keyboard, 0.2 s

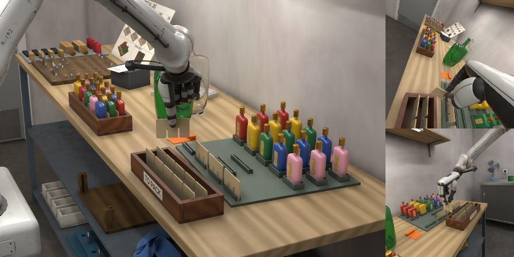R -53 593 1665, 2 99 11, 4 -11 99, 0, tips 21 57 176, 24 76 178, 9 64 89, -15 60 80, -31 59 73. Base. Camera 742, 0 35 94, 100 0 0

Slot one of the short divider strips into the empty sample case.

> a9 f1 s19 q8
